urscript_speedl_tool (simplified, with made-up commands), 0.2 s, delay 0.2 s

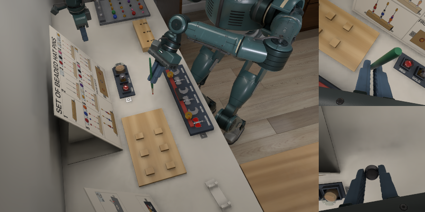R -341 724 975, -1 100 0, -37 0 93, 24. L -45 699 687, -45 82 -35, -61 0 79, 7. Base. Camera 843, -2 78 63, 100 3 0

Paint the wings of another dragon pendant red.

right: speedl(in_tool([0.000, 0.000, 0.000, 0.00, 0.00, 0.00]), a=5)
right: rq_move(215)
left: speedl(in_tool([0.090, 0.192, 0.074, -0.47, 0.01, 0.66]), a=5)
left: rq_move(254)
set_base([0.000, 0.000, 0.00])
